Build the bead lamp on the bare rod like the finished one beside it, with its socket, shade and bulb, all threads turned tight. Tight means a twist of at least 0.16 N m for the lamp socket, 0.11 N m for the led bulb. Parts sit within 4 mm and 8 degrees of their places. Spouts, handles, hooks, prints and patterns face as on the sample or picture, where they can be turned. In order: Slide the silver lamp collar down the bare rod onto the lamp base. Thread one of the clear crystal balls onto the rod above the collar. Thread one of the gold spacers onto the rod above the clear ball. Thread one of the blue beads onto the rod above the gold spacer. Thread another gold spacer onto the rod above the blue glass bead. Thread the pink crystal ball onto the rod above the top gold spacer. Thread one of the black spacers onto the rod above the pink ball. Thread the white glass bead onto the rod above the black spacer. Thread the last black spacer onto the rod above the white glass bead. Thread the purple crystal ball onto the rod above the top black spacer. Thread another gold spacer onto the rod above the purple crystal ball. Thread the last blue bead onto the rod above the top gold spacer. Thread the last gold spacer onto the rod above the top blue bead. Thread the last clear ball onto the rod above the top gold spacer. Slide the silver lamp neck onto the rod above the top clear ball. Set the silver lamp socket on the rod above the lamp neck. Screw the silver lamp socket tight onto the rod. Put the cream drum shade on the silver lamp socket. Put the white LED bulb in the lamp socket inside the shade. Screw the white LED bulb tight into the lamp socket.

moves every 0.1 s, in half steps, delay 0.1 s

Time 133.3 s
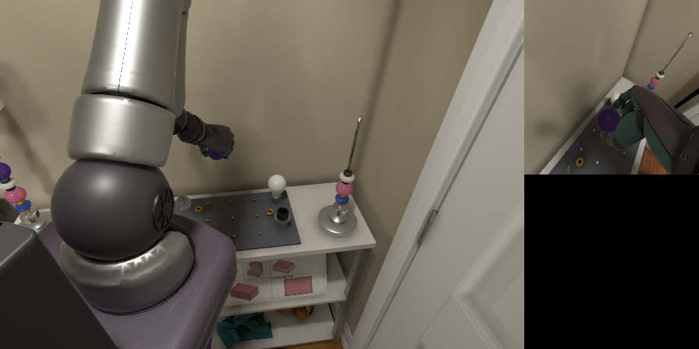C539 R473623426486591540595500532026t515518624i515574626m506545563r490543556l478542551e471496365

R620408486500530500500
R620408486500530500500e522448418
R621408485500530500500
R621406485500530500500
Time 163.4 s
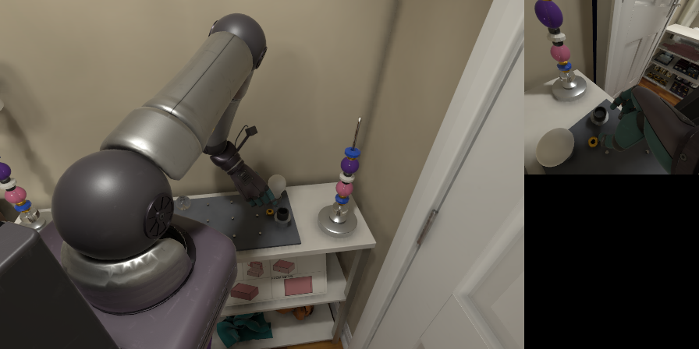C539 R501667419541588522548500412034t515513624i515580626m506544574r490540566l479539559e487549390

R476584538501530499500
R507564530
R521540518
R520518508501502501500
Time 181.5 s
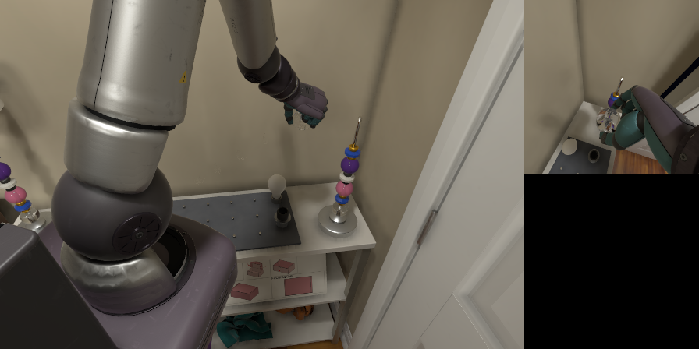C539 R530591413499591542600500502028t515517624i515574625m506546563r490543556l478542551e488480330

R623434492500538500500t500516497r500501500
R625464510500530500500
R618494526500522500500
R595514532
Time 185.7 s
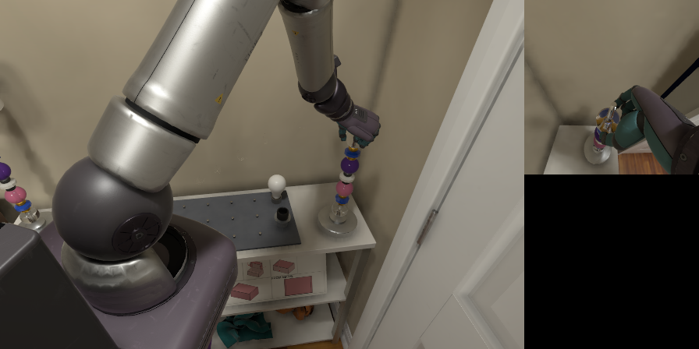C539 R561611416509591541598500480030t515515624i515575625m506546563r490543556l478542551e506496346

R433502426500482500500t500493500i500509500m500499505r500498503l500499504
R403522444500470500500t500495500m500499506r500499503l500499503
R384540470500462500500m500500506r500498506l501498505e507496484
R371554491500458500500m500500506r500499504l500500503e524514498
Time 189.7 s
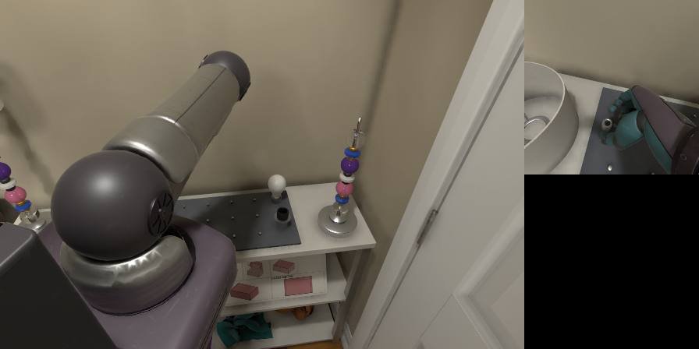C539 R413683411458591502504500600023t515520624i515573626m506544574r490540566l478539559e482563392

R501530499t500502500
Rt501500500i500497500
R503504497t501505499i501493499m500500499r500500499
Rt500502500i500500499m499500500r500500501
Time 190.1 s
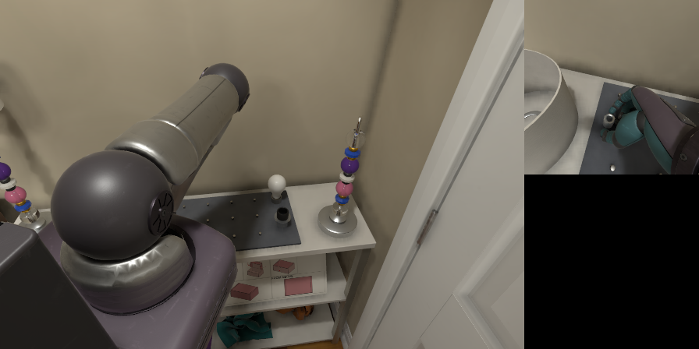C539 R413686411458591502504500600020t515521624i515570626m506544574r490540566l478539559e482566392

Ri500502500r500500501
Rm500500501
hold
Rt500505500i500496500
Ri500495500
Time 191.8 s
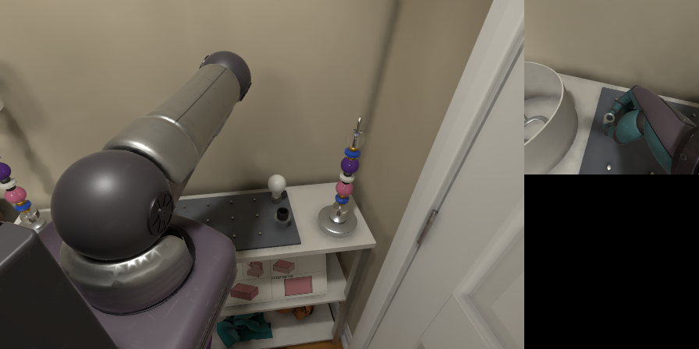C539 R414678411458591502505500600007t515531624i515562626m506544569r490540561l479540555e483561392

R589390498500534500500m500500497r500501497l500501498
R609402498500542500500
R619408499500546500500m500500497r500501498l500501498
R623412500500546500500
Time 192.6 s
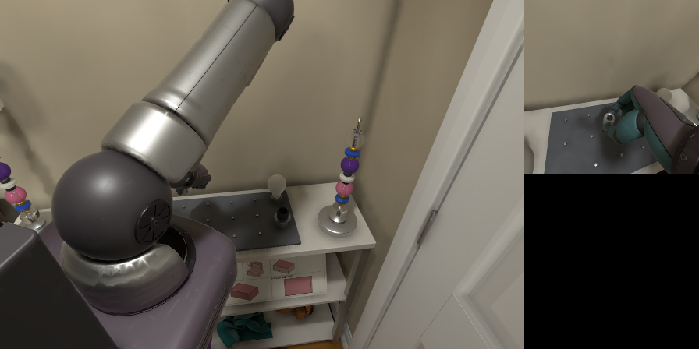C539 R447647413463591520547500588007t515531624i515562626m507544563r490542556l478542551e500529379

R623414500500548500500
R622414499500548500500
R622414502500546500500
R622414499500546500500
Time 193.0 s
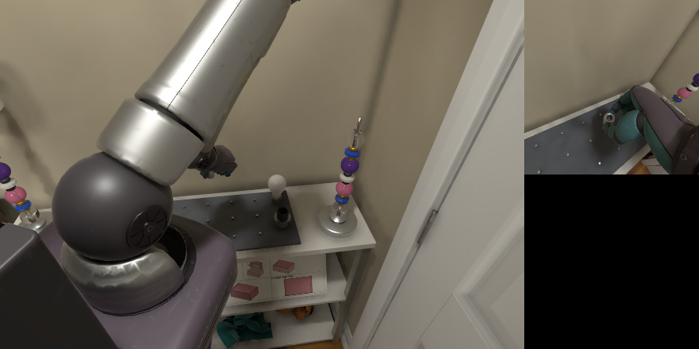C539 R467634413469591529569500573007t515531624i515562626m507545562r490543555l478542551e505512366

R622414502500546500500
R622414502500548500500
R622414502500548500500
R622414502500548500500e451428424
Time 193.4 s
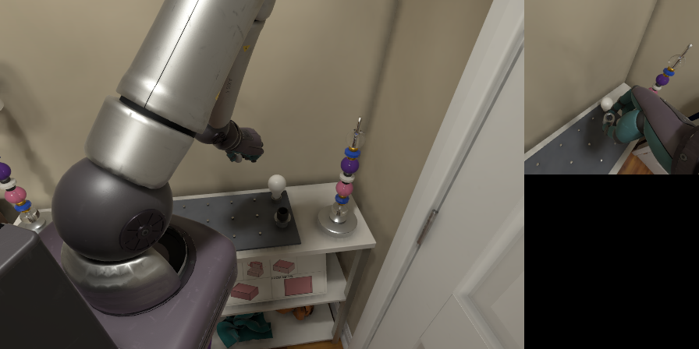C539 R490619414479591537587500550007t515531624i515562626m507545562r490543555l478542551e500494348

R620412503500546500500e450438431
R622412502500546500500
R620412503500546500500
R620412503500548500500
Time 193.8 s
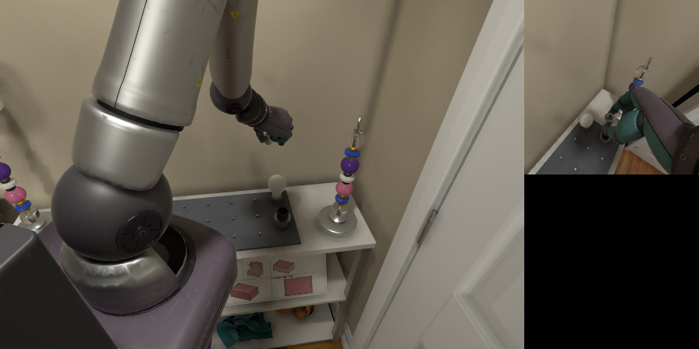C539 R510605415489591541597500526007t515531624i515562626m507545562r490543555l478542551e492484338

R619414502500548500500
R619414502500548500500
R622416502500546500500
R627428502500544500500
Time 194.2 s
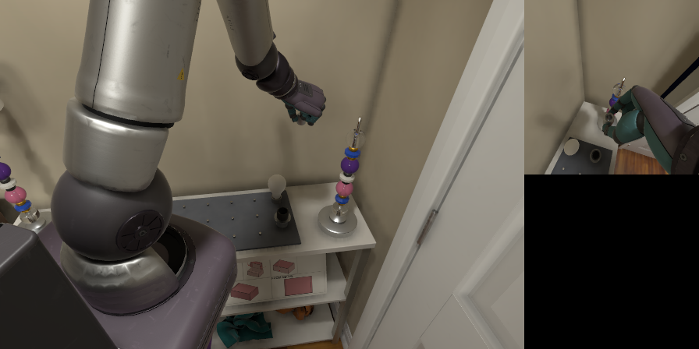C539 R527593416498591542600500503007t515531624i515562626m507545562r490543555l478542551e488481334

R633446502500540500500
R633476502500532500500
R629500503500522500500e561532521
R605518502
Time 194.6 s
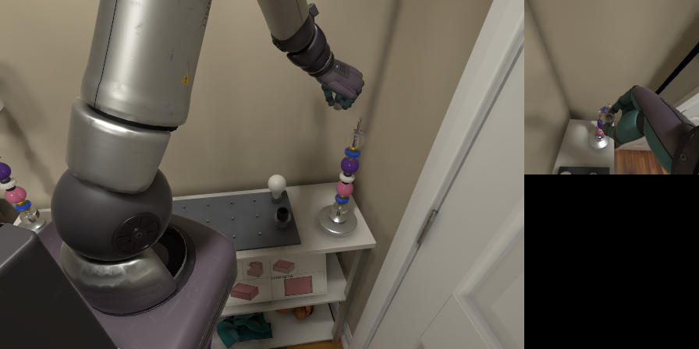C539 R548585417507591541598500482007t515531624i515562626m507545562r490543555l478542551e491482334

R578524501501506499500
R544518498
hold
hold
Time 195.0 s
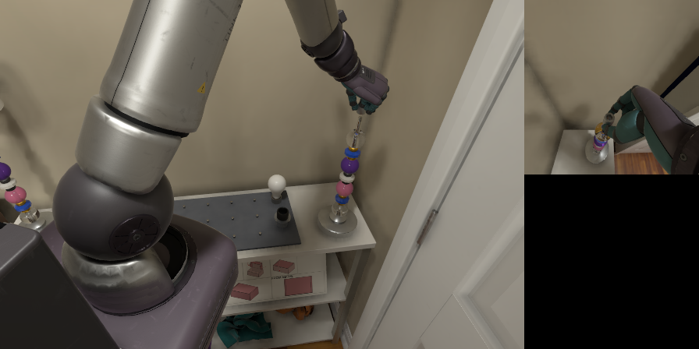C539 R560589417509591541598500479007t515531624i515562626m507545562r490543555l478542551e499487337

hold
hold
R499508499
R497518500
R496528499
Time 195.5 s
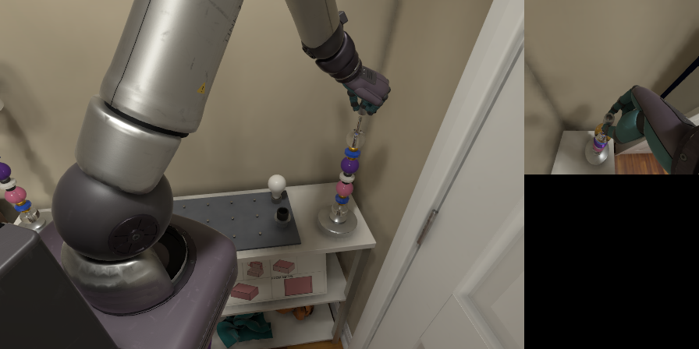C539 R561589417509590542598500479007t515531624i515562626m507545562r490543555l478542551e499488337

R496534499
R497542497
R500548497
R500546497
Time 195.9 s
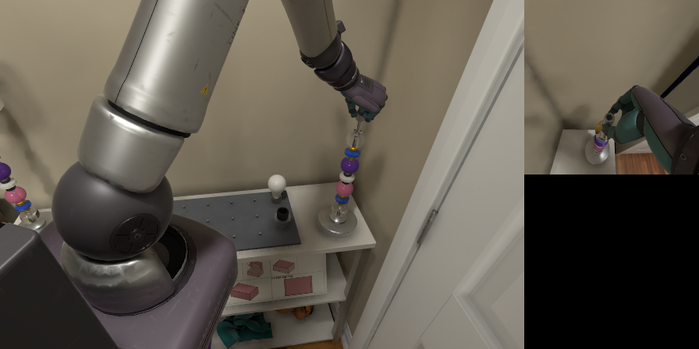C539 R560594417509591542598500479007t515531624i515562626m507545562r490543555l478542551e501489340

R501538499
hold
R500510497
hold
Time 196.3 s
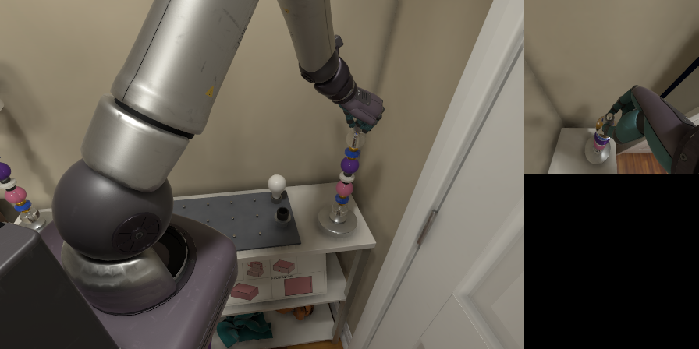C539 R560601418509591542598500479007t515531624i515562626m507545562r490543555l478542551e503492343

hold
hold
Rt501512497i502489497m500500501
Rt500501501i501502501m499497512r500500501
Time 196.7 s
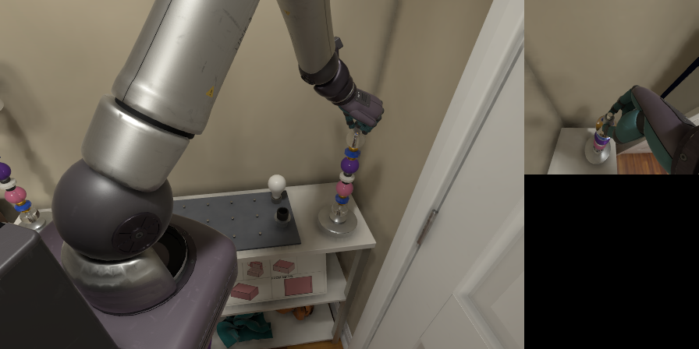C539 R560601417509590542598500479007t515531624i515562626m507545562r490543555l478542551e503492343

Rt500481503i503522503m498503537r500499502l500499501
Rt499464500i504535500m497535557r500498506l500500503
Rt500464498i505535497m502562547r500496506l501498506
Rt501477496i504514498m503548523r500498507l501498507
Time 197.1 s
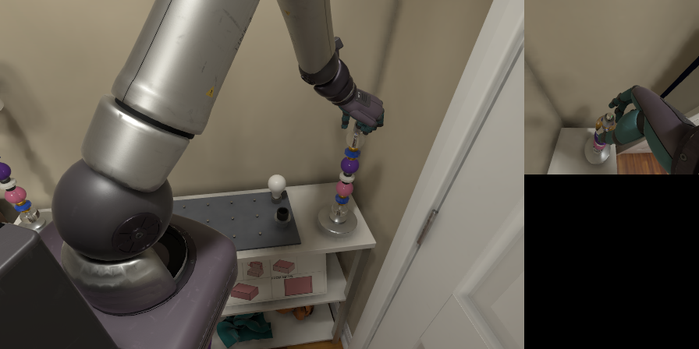C539 R561601417509591542598500479055t515506627i519590628m506561615r490541560l478542553e503492343

Rt501488497i504510497m500529503
Rm500512499r500501503l500499503
hold
Ri500502500
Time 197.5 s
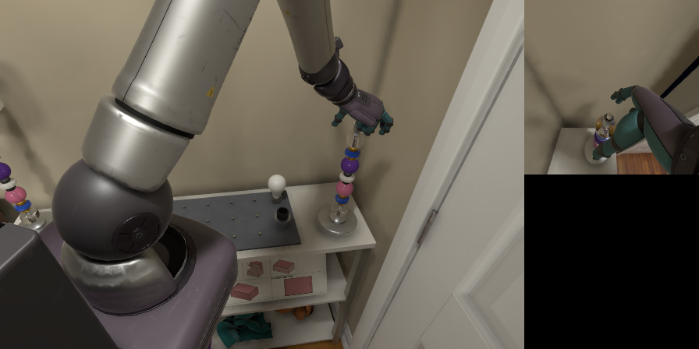C539 R561601417509590542598500479096t515488623i524605624m506605625r490540565l479539559e503492343

hold
hold
hold
R494496477t499517501i500488501m500488500
R488492452
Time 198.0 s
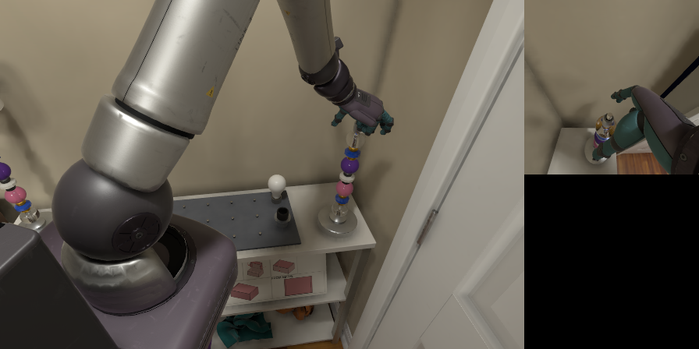C539 R560601417509590542598500479096t516488623i524606624m506606625r490540566l478539559e503492343

R478492420497498500500t500514500i500488500m500488500
R468500404496494499500t500512500i500489500m500488500
R455534423490484499500t500508500i500488500m500488500
R447574457484474499500t500506500i500499500m500499500
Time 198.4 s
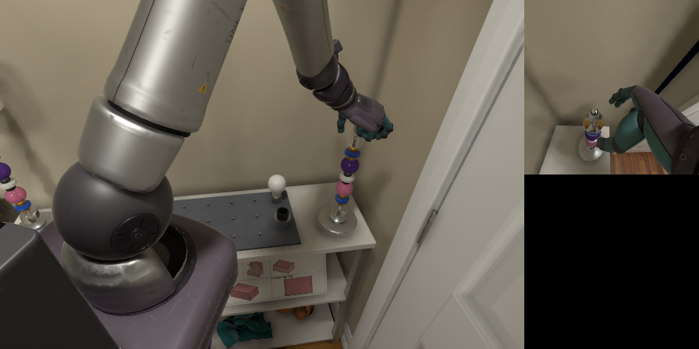C539 R558600408509591541598500480068t515507624i524589625m506590625r490540566l478539559e499488338

R441606492479466499500t500510500i500499500m500499500r500500499l500500499
R439620513475464497500t500501500i500499500m500499500r500500501l501500500
R439622522475462497500t500504500i500494500m500494500r500500499l501500499e547568569
R438622523475462497500t500497500i500496500r500500501l500500501e546576570
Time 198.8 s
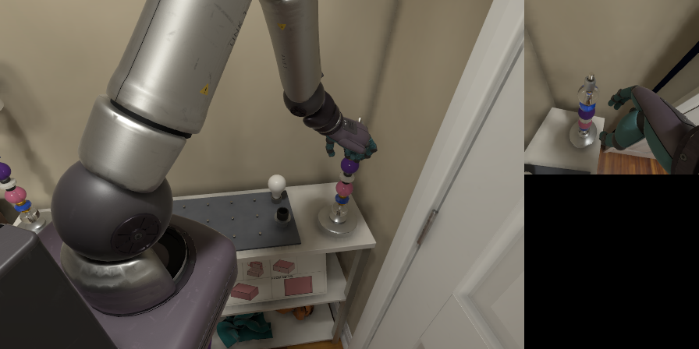C539 R549614403504594533600497495053t515517624i524584626m506585625r490540566l479539559e502492343

R438624523476462496500t500502500i500499500m500499500r499500500l500500501
R438624523476462496500t500497500i500499500m500499500r500500501
R439624525476462496500
R437624525476462496500
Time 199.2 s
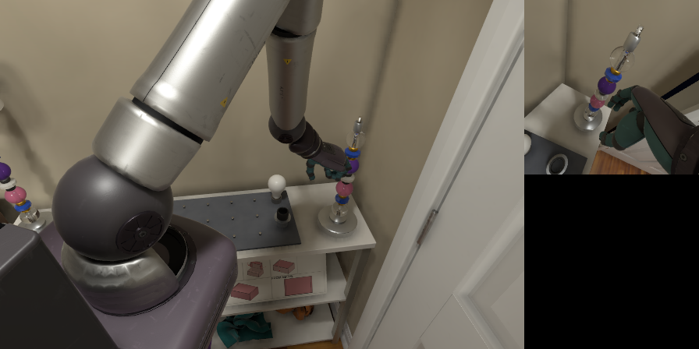C539 R540634407500598519599496517050t515516624i524581626m506581625r490540566l479539560e509504355

R435622526477462497500
R431618525477464497500
R427606526482472499500e488594569
R422590528487478499500e478582562
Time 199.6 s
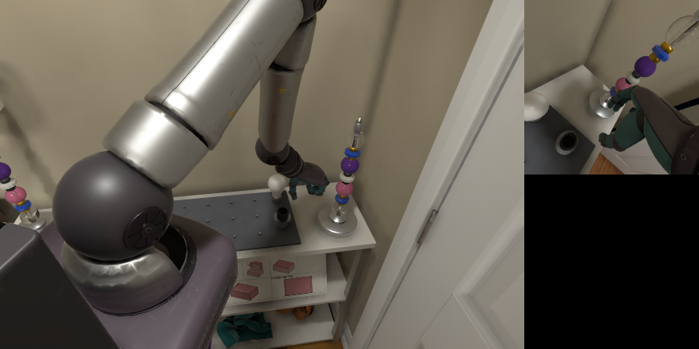C539 R529654411499600506593498537052t515513624i524580626m506581625r490540566l479539560e509519368

R431566525493488499500e478564548
R445544519
R465522510
hold
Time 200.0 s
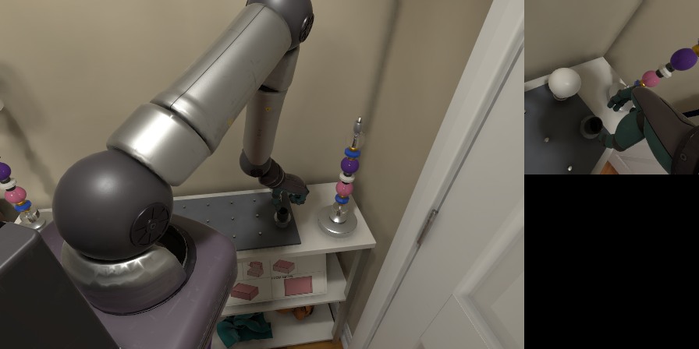C539 R518667415500600500589500546052t515513624i524580626m506581625r490540566l479539560e506531376

hold
hold
hold
R500520497t500503500i500498500m500499500r500500499l500500499
R500540497t501508499i500496499m500496499r500500498l500500498
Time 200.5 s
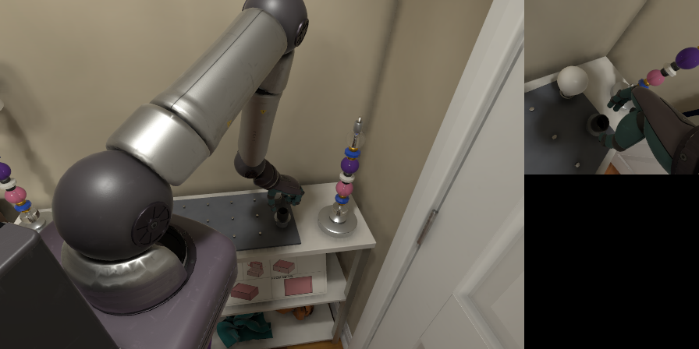C539 R516668415500600500589500546052t515513624i524580626m506581625r490540566l479539560e505532378

R500552497500498500500t500503500i500498500m500498500r500500499l500500499
R500548500t500499500i500501500r500500501l500500501
R501532499r500500501
Ri500501500
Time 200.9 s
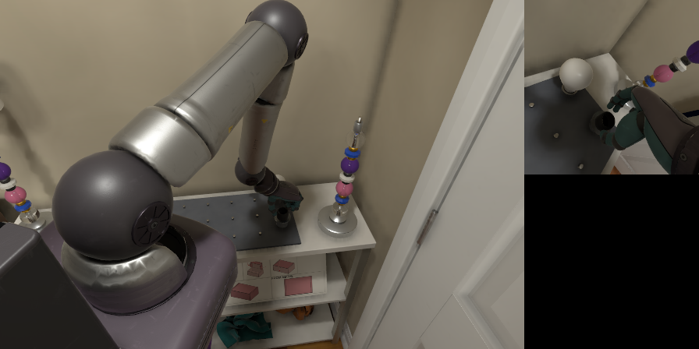C539 R516676415500600500588500547046t515517624i524578625m506578625r490540566l479539559e506540380

hold
hold
hold
Rt500505500i500495500m500495500
R499500499
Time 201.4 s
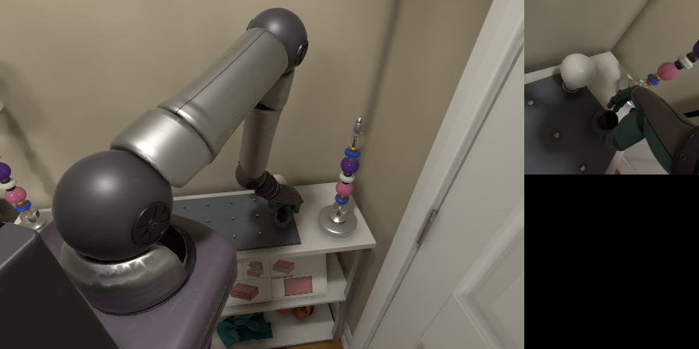C539 R516677415500600500588500547048t515516624i524579625m506578625r490540566l478539560e506540380

Ri500495500m500495500
Rt500503500i500495500m500495500
Rt500503500i500495500m500495500
Rt500503500i500495500m500495500
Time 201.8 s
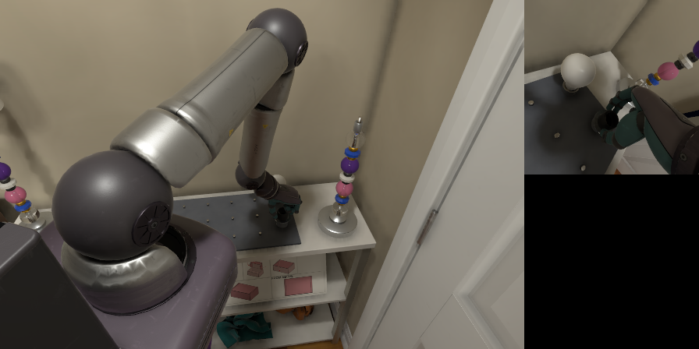C539 R516677415500600500588500547036t515521624i524572625m506572625r490540566l478539560e506541380

Rt500504500i500495500m500498500
Rt500499500i500495500m500501500
Rt500507499i500497499m500496499r500500499l500500499
Rt501515497i499494498m500492498r500500497l501500497
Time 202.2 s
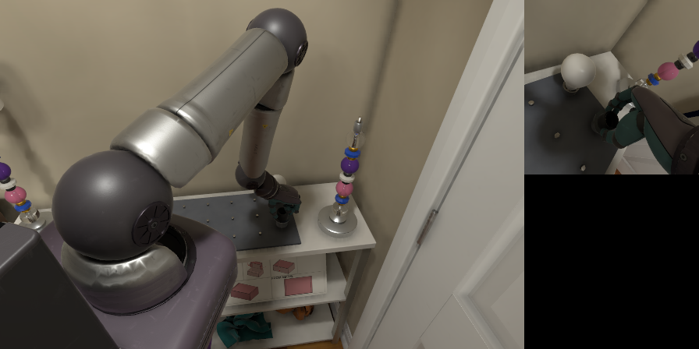C539 R516677415500600500588500547033t515521624i524567626m506570625r490540566l478539560e506540380

Rt501513497i499496498m500494498
Rt501514497i499495499m500494498r500500497l501501497
R500486497t501515497i499494499r500500497l501500497
R500464497i499493498m499493497r500500497l500500498
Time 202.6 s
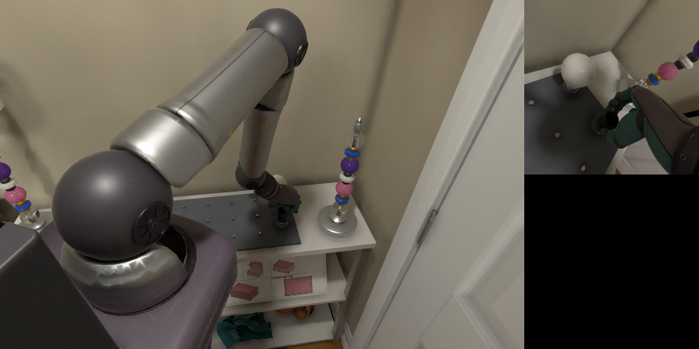C539 R516677415500600500588500547030t515523624i524568625m507568625r490540562l479540556e506540380

R501430499r500500497l500500498
R504396499500498500500i499492498m500492497r500500497l500500498
R508372500500492500500t502517496l500501498e488384455
R516360498500484500500t502519495i499491498m500491497r500501498l500501498
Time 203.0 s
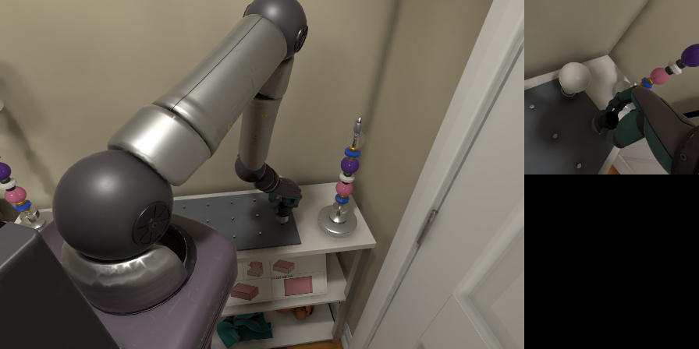C539 R516669415500600500588500547030t515523624i524567625m506568625r490540559l479539554e505532378

R523356500500474500500t502520494
R531356500500466500500i498490497l500501499
R537356500500460500500r499501499l500501499
R540358500500458500500t502519495m500490497
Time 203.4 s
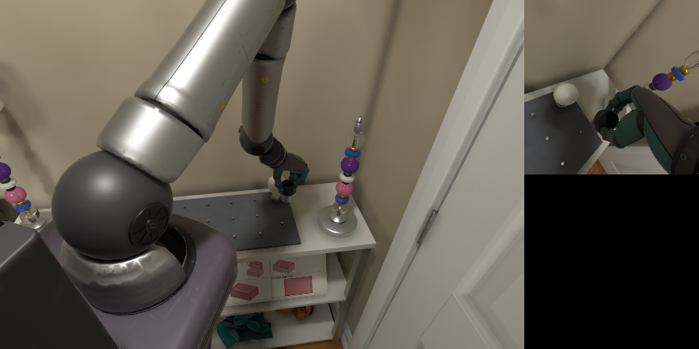C539 R520644416500600500581500559029t515524624i524567625m506568625r491541557l478541552e502507364

R541358498500456500500
R540358500500456500500r500502499
R540356500500456500500
R540356500500456500500
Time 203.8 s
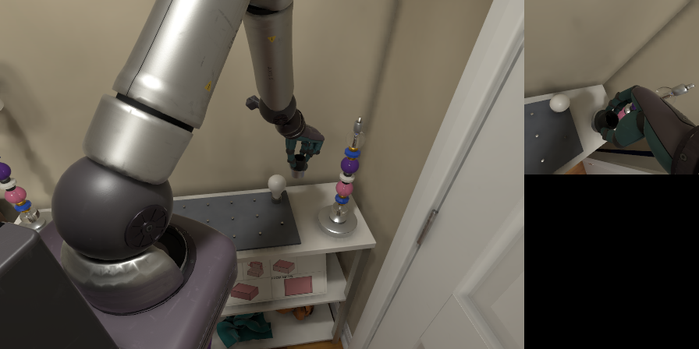C539 R526624416500600500567500575029t515524624i524567625m506568625r490542556l478541551e497495353

R540356500500456500500
R540356500501456501500e443456447
R542358500500456500500e460466449
R545360500500454500500e478476456
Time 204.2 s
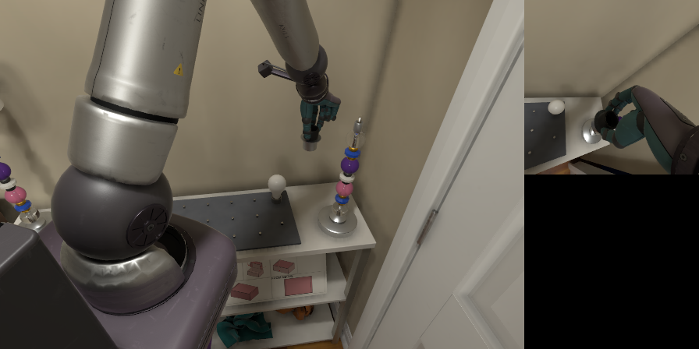C539 R532601417500600500547500588029t515524624i524567625m506568625r490543556l478541551e487484343

R558374501500452500500e504490467
R575396501500452500500
R595430501499454501500
R609466503499456501500
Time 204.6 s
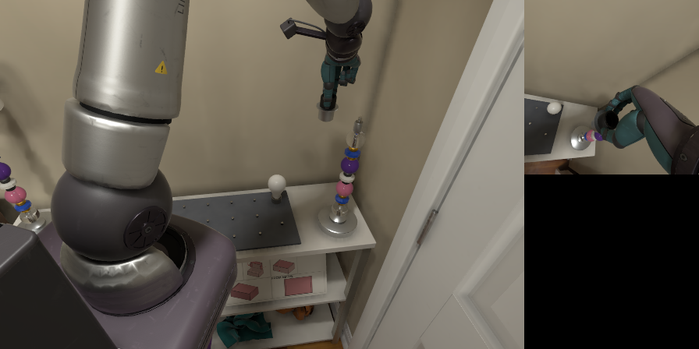C539 R541581417501600500522500597029t515524624i524567625m506568625r490543556l478541551e485482337

R605496502501462501500
R588512502501472501500
R558514498501484501500
R528508500
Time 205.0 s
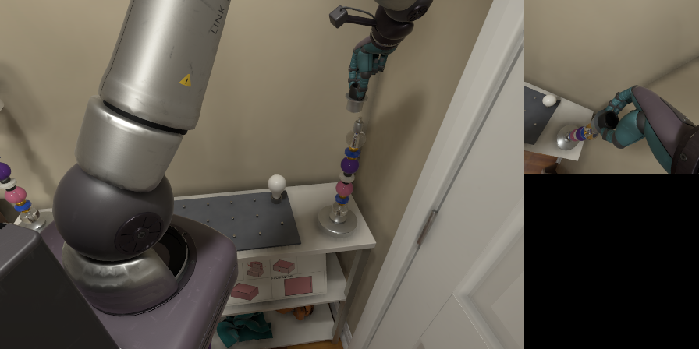C539 R557578418500600500501500600029t515524624i524567625m506568625r490543556l478541551e498489340

hold
hold
R499500499501500499500
hold
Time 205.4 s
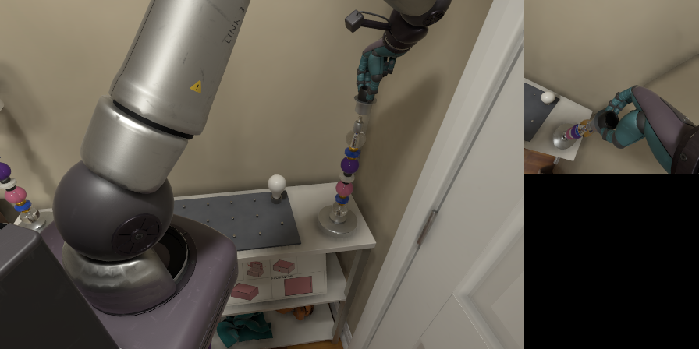C539 R561579418499600500497500600029t515524624i524567625m506568625r490543556l478541551e502491341

Rt501520495
hold
hold
hold
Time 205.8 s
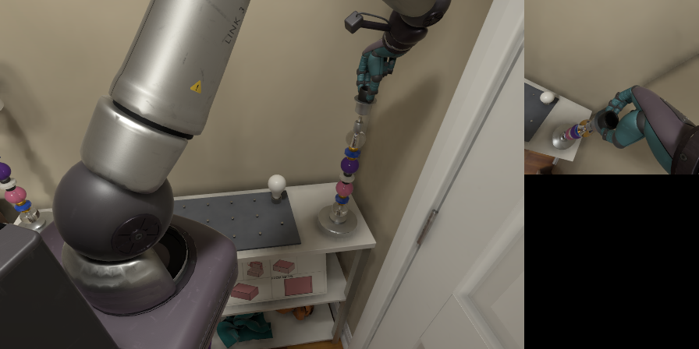C539 R561579418500600500497500600029t515524624i524567625m506568625r490543556l478541551e502491341

hold
R497496497
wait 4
R499510499
R497520500
